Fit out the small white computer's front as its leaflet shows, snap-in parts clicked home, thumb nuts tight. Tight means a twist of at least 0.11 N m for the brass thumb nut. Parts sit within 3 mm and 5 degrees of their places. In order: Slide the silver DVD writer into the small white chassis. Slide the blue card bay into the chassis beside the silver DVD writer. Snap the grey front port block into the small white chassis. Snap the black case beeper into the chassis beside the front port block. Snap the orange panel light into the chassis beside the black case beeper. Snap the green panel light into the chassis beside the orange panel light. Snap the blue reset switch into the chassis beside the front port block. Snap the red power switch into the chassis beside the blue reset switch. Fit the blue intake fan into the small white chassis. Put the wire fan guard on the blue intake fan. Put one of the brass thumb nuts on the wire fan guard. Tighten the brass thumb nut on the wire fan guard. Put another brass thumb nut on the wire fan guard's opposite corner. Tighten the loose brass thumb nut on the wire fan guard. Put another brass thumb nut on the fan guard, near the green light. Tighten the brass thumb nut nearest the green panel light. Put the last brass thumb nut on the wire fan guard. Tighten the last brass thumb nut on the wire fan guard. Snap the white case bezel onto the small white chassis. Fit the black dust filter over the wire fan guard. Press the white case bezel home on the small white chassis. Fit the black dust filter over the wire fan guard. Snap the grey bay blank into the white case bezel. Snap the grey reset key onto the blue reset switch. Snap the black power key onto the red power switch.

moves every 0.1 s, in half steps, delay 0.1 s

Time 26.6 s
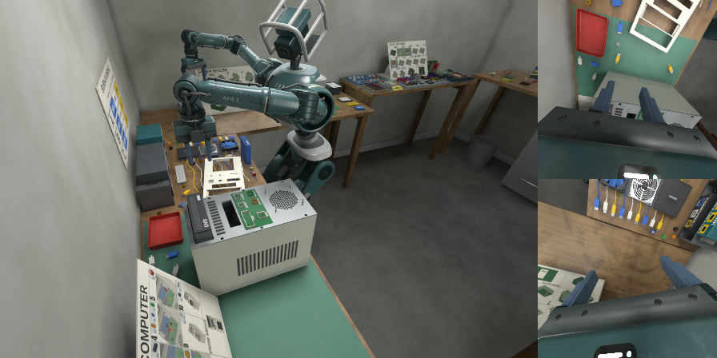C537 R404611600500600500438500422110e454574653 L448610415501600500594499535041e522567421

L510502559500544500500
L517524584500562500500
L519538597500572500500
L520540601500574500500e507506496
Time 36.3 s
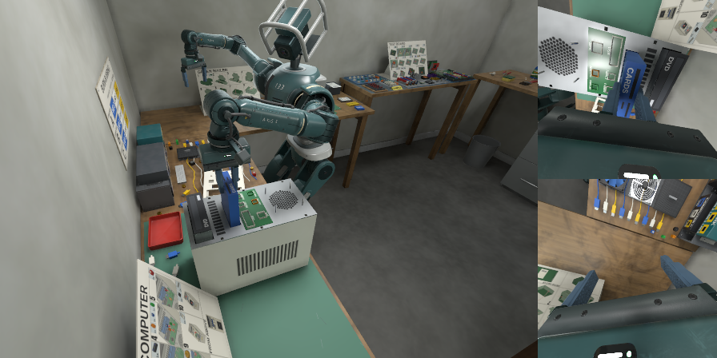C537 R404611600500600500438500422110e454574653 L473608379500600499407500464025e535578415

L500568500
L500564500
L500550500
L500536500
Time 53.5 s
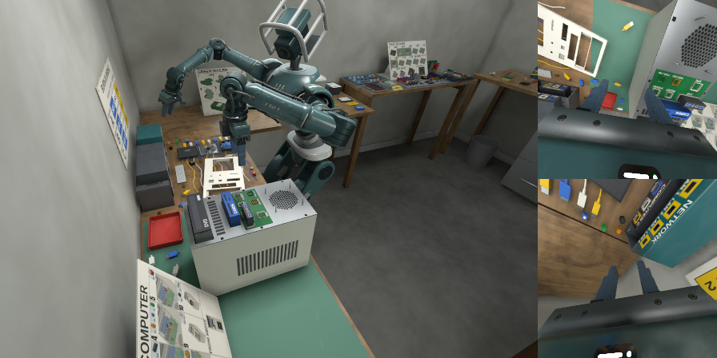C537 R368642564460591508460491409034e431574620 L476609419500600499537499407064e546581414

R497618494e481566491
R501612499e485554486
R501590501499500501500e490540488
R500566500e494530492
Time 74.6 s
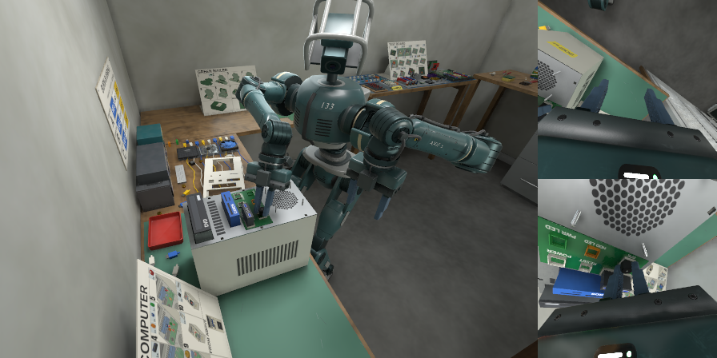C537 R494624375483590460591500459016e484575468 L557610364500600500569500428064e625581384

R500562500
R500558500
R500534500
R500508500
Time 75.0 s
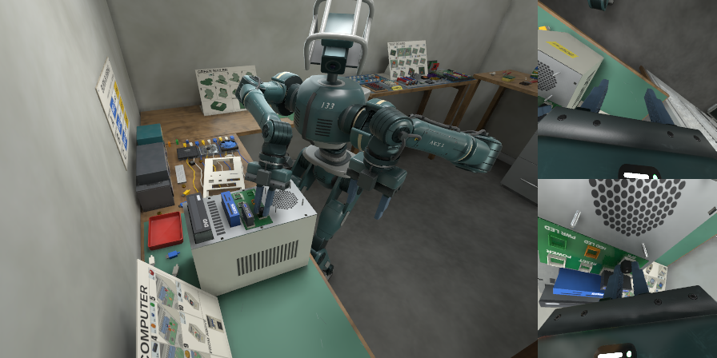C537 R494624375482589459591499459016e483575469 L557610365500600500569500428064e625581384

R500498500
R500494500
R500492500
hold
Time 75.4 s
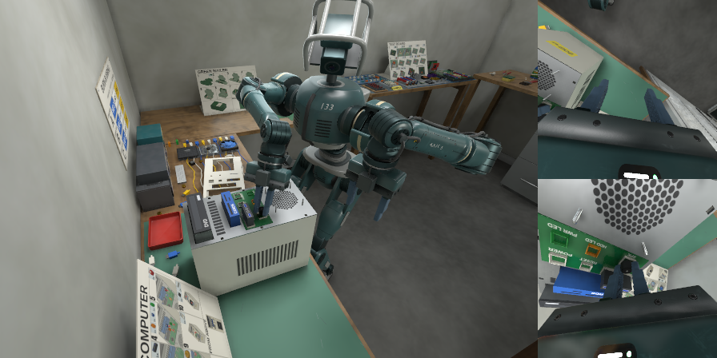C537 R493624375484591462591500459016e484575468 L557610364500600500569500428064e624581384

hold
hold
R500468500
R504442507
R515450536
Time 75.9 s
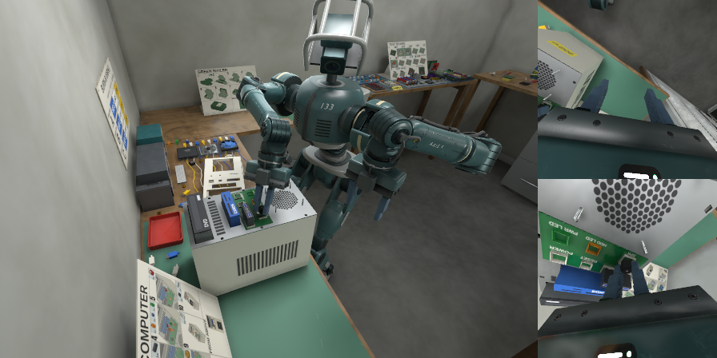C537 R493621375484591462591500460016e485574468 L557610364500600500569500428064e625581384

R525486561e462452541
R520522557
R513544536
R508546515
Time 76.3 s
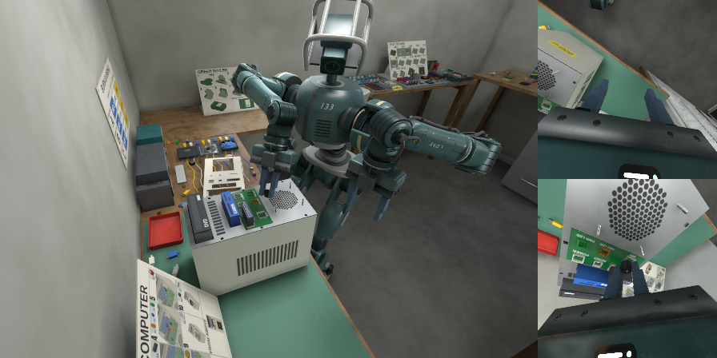C537 R497616384483591462591500460016e480566475 L557610364500600500569500428064e625581384

R502536504
R500526500
R500520500
R501512501
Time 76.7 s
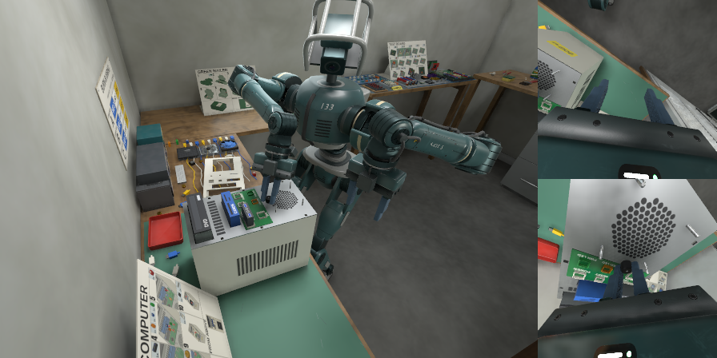C537 R498624386484591462591500459016e477568475 L557610364500600500569500428064e625581384

hold
hold
hold
hold
R499500499500500500514
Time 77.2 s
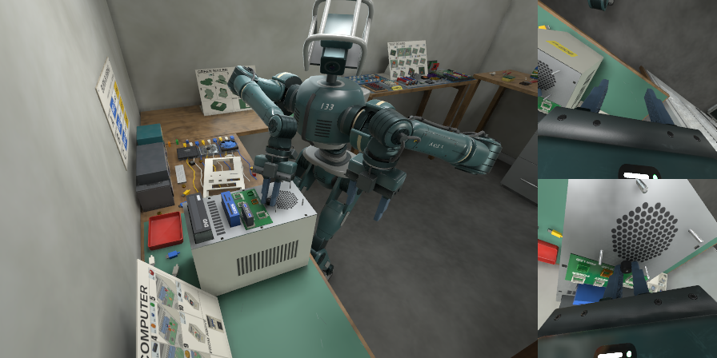C537 R498626386484591462591500460016e477569475 L557610364500600500569500428064e625581384

hold
hold
hold
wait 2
R500476500 L486488506500502500465
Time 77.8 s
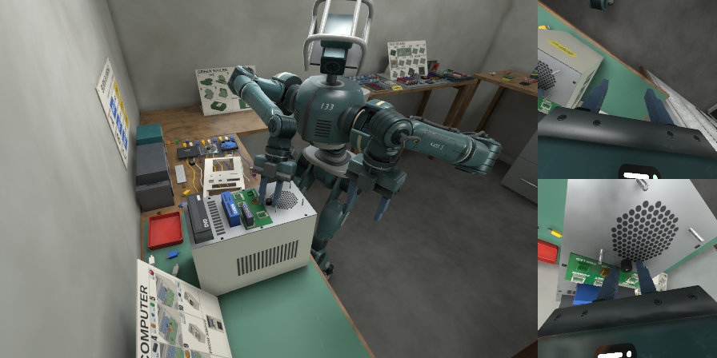C537 R498626386484591462591500460030e477569475 L557610364500600500569500428064e625581384

R499452504500502500500 L468478514500504500500
R495442517501504499500 L441486525500508500500
R488452533507508496500 L419504534500510500500
R478468559511516491500 L408516540500512500500
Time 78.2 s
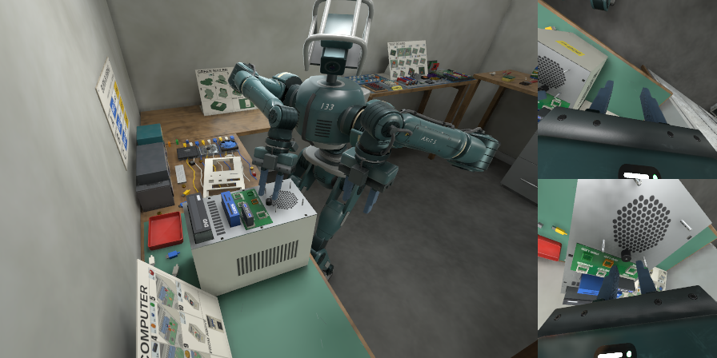C537 R498618387483591463591499458030e477565476 L551607367500600500567500426043e619578383

R469480583514522488500 L405516540500512500500e427472490
R465484599515524487500 L404516541500512500500e423472494
R464484603518526487500 L404516541500512500500e418476497
R464486603518526487500 L405516540499514501500e414484499
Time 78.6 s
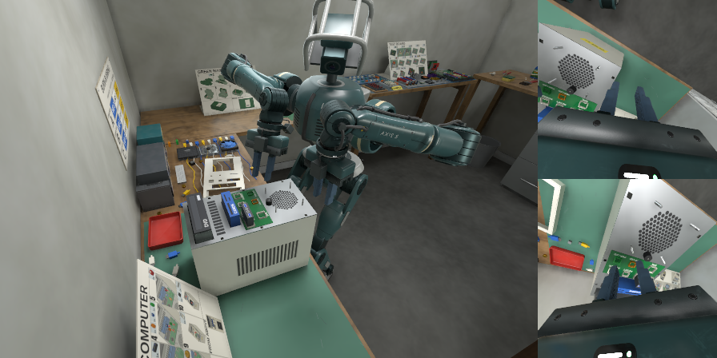C537 R493613403486595473584497447030e469560486 L531611375501600500560500420029e604572381

R465486602518526487500 L405514540499514501500e414484504
R465484604518526487500 L405514540500512500500
R465484604519526485500 L411516537500512500500
R467484600518526487500e466492572 L427512531500510503500
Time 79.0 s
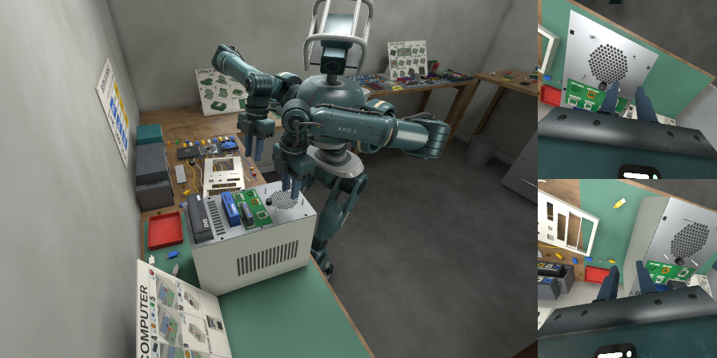C537 R486610424492599486573497432030e460557500 L512614383501600500553499415029e586569382

R469488592518524487500e471494569 L450508522500506503500
R478500570514518491500 L475504512
R486512542508512494500 L492502503500502500500
R494512519
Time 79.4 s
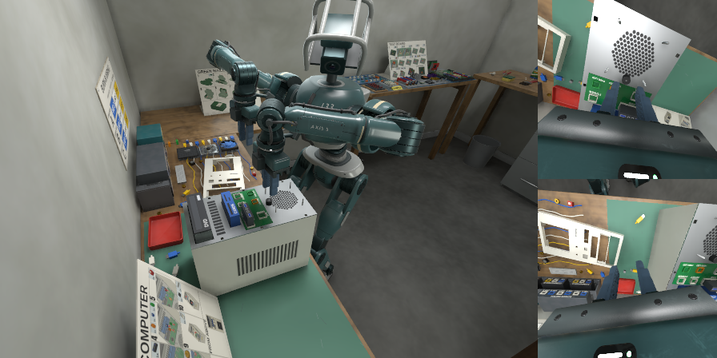C537 R480607442499600497561498421030e453556513 L500616389501600500548500412029e575569384

hold
hold
hold
L500526500
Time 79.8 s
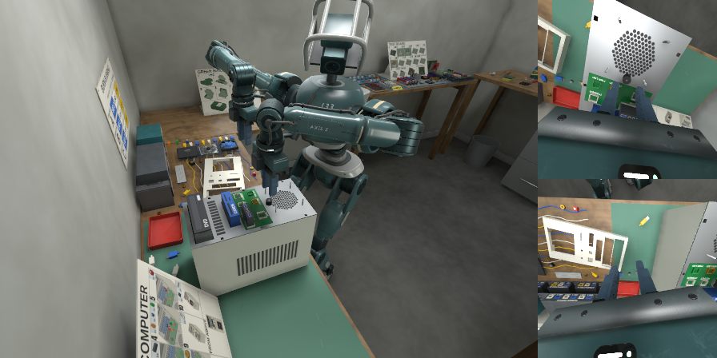C537 R479609445500600499559499419030e452557515 L500616388501600500548500412029e575569384

L500550503
L500558503
L500546500
L500526500
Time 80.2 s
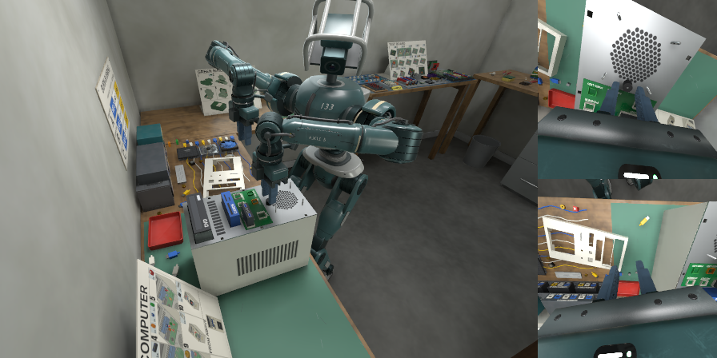C537 R479609445500600499559499419030e452557515 L500625389501600500548500412029e575573382

hold
L500500500
L500500500500500500480
hold
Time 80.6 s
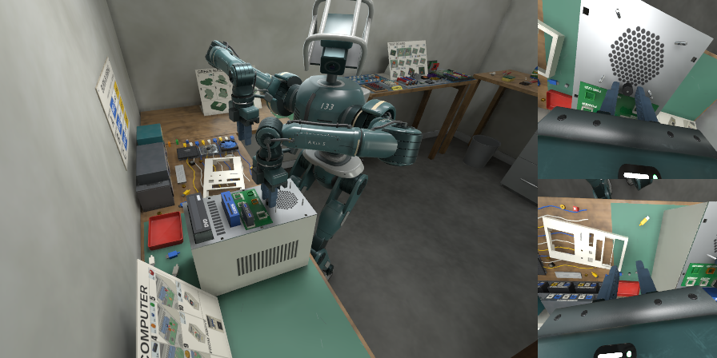C537 R479609445500600499559499419030e452557515 L500627389501600500548500412029e575574382

hold
hold
hold
hold
L500476500e503484506
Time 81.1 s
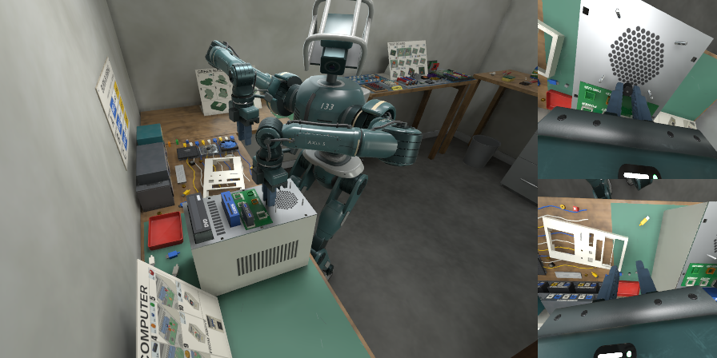C537 R479609445500600499559499419030e452557515 L500627389501600500548500412017e575574382

L500452497500498500500e502474510
L495440490500492500500
L492450479500482500500
L485468461500464500500
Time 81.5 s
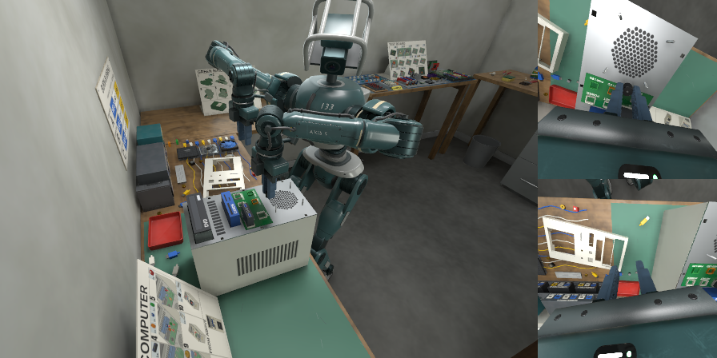C537 R479609445500600499559499419030e452557515 L500618387501600500551500414017e575570383

L481482450500448500500
L481504453500452500500
L485524464499466501500
L492538479499482501500
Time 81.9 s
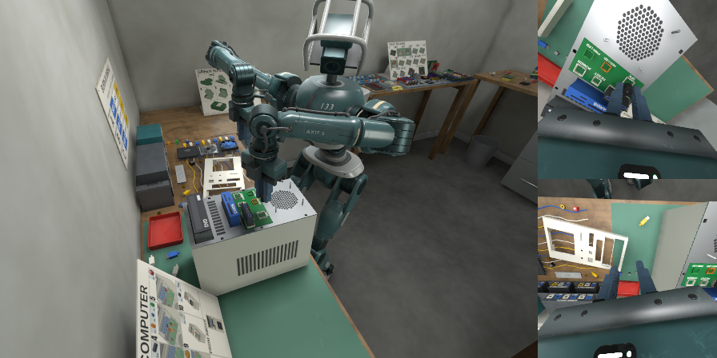C537 R479609445500600499559499419030e452557515 L496616378501600501575500434017e571570385

L497540492e501510496
L500526497
L500510500
hold
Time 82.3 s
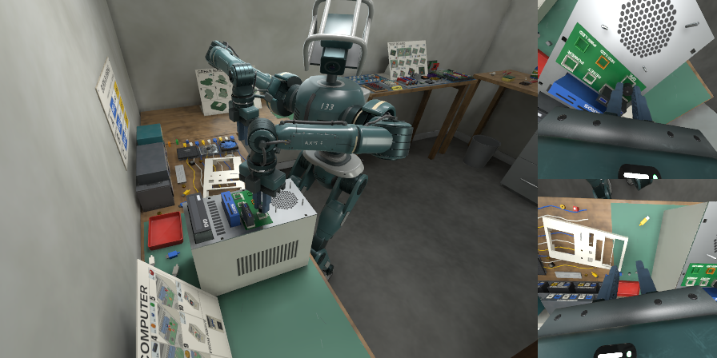C537 R479609445500600499559499419030e452557515 L495622376500600500579500438017e570572384

hold
L500512500
L500524500500502500500
L500530500
L500526500
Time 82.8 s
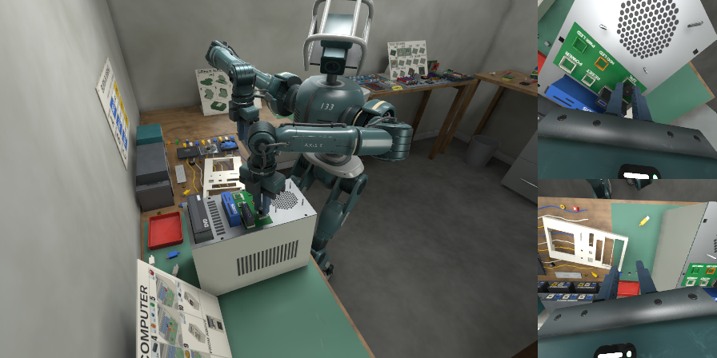C537 R479609445500600499559499419030e452557515 L495625376500600500578500438017e570573383

L501524501
L501532501
L501534501
L501528501
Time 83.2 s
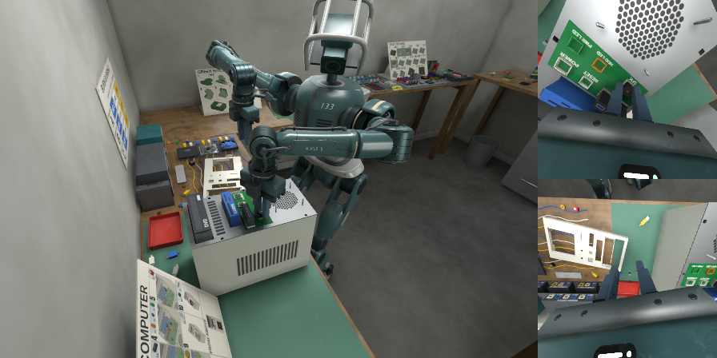C537 R479609445500600499559499419030e452557515 L495627376499600499578501437017e571574383

L501516501
L501502501
L501496501
L501492501
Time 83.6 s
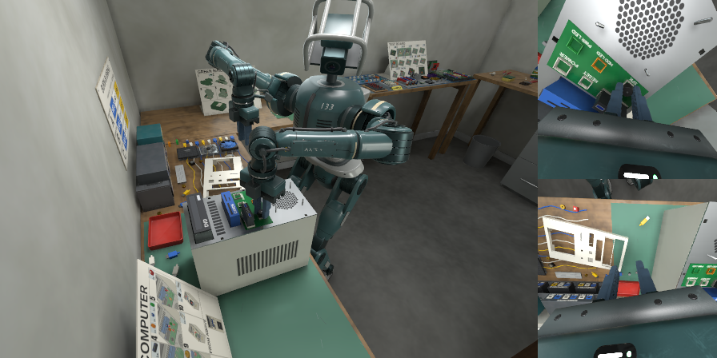C537 R479609445500600499559499419030e452557515 L495627376500600500578500437017e571574383

hold
L501490501
hold
hold
L501498501
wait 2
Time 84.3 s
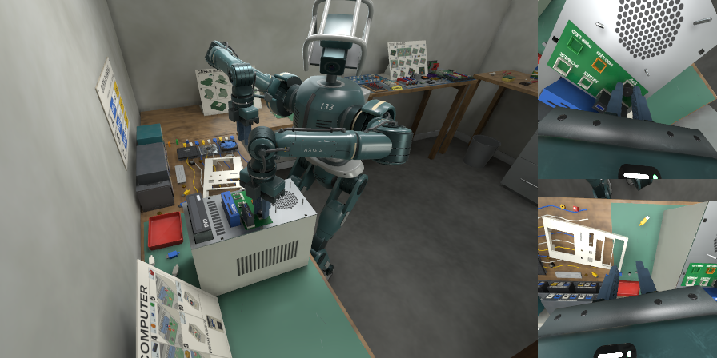C537 R479609445501600499559499419030e452557515 L495627376500600500578500437017e571575383

R500502500
L500500500500500500500
hold
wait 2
L500500500500500500510
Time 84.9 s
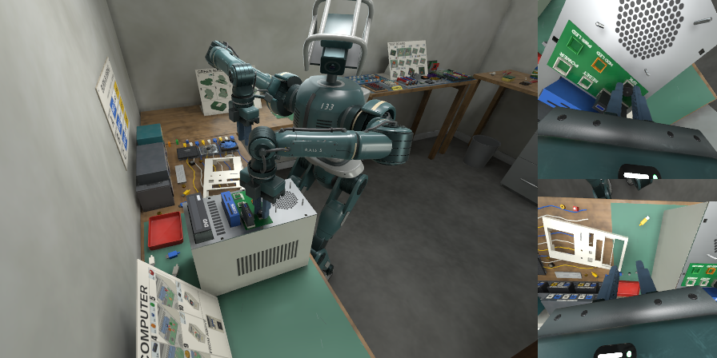C537 R479609445500600499559499419030e452557515 L495627376500600500578500437017e571575383

hold
hold
hold
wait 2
R492490512501508499497 L501470501501500499500
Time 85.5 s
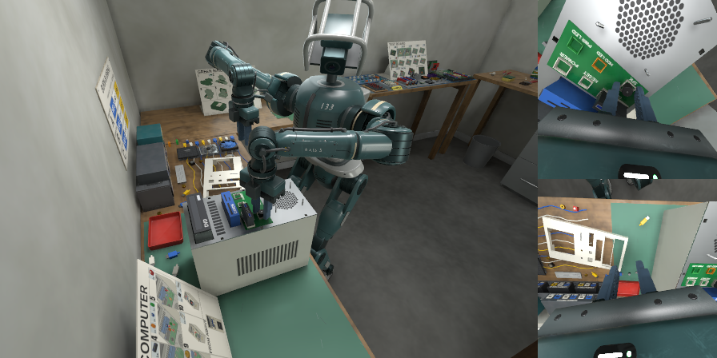C537 R479609445500600499559499419030e452557515 L495627376500600500578500437027e571575383

R478484526501520496500 L504442501
R456498550497538492500 L517434499
R439522569497554489500 L538450494
R429534579497562486500e468532610 L565468486
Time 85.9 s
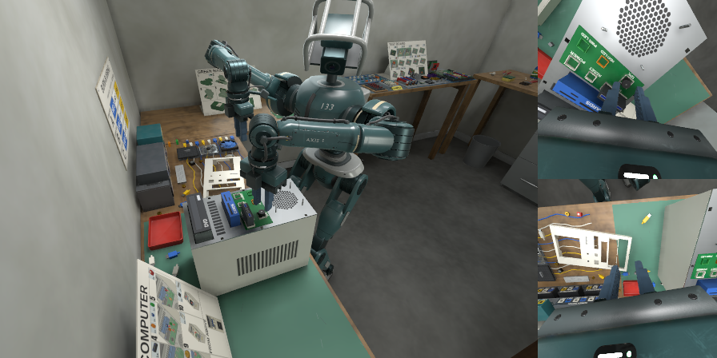C537 R474607450503600499547497412027e450558522 L497618376500600500578500437027e571571384

R428534583497564486500e477536613 L589482481
R429534582498564487500e485540612 L603488478
R428536580500564486500 L607488479
R428534580500564486500 L604488480e598508498
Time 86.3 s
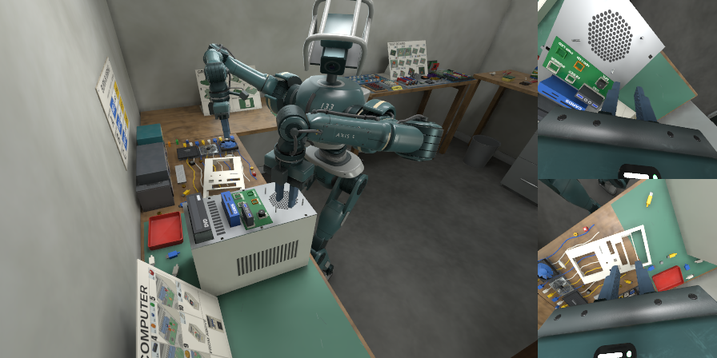C537 R460615467512599493503492400027e444566545 L513613373500600500578500437027e587571381

R426534582498564487500 L604488480e593510503
R426534582498564487500 L607486479
R425536580498564487500 L607488479
R425536580498564487500 L603488478
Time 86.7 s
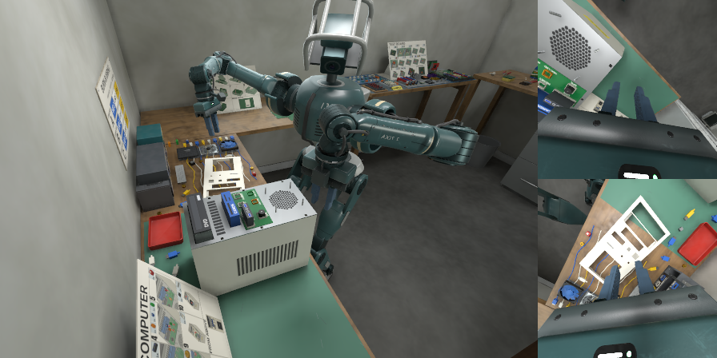C537 R444622484517597484457493410027e445577566 L535610368500600500578500437027e607574381

R423534579498562487500 L596490480
R425534580498564487500 L573500486
R423536579497564489500 L545512490
R421536579493564496500 L520512494
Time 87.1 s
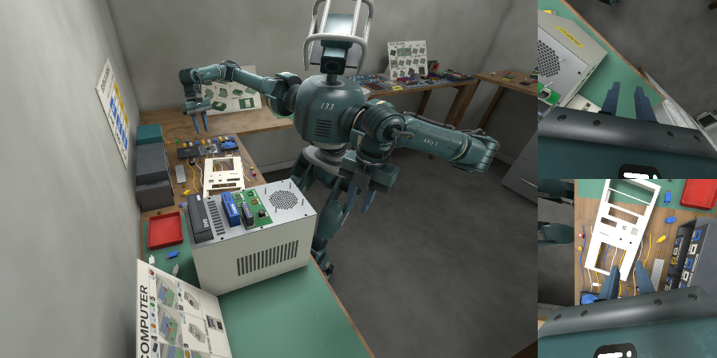C537 R429629501517595474421498439027e451590581 L554609365500600500578500437027e622580384

R419534578490564502500
R418534579487564505500
R418534579487564505500e544552538
R416534581487564505500e538548530
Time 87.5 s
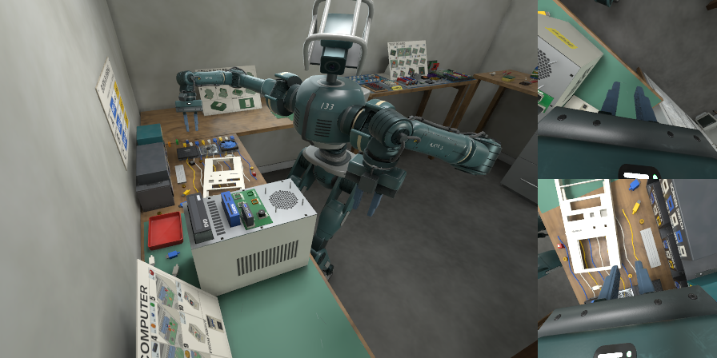C537 R413637517504593463402497481027e460601592 L557610364500600500578500437027e624582384

R416532581487562505500e533542523
R417534583489564506500e529530519
R418534585489564506500e525526515
R418532585489564506500e520520511
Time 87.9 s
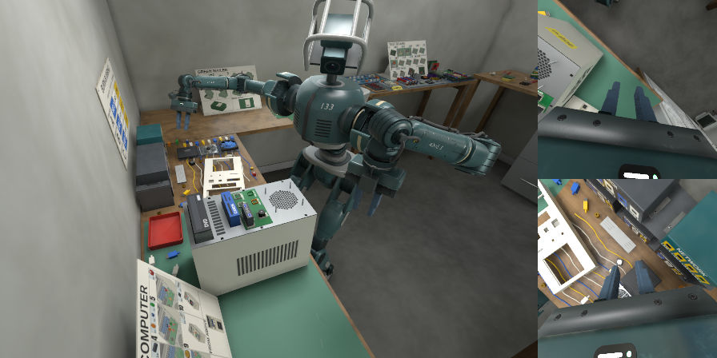C537 R395644534483589457404495527027e467610597 L557610364500600500578500437027e624582384

R417532583487564505500e511514505
R418534585487564505500e506506503
R418534585489566506500
R426530576488568507500
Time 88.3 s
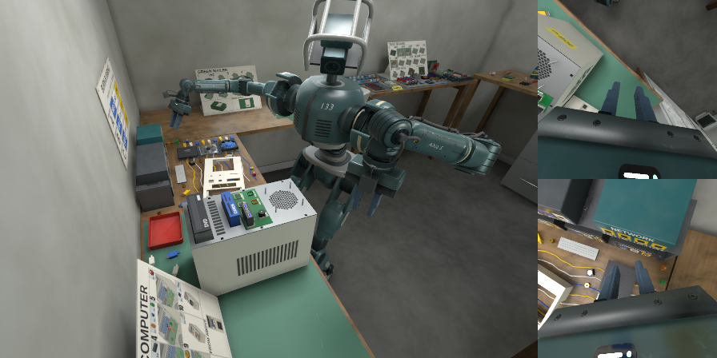C537 R379652552462585463426497568027e469613598 L557610364500600500578500437027e624582384

R437534564488566507500
R451558550492544503500
R462580538e468470481
R477578522e471466481
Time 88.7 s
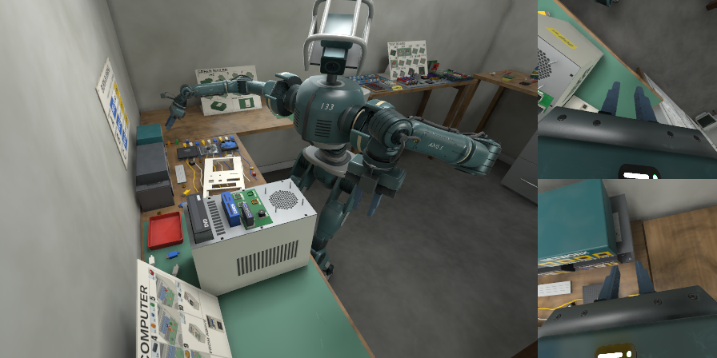C537 R366661566446581476461502592027e468610597 L557610364500600500578500437027e624582384

R490562507500500503500e478472485
R499534499
hold
R500500497
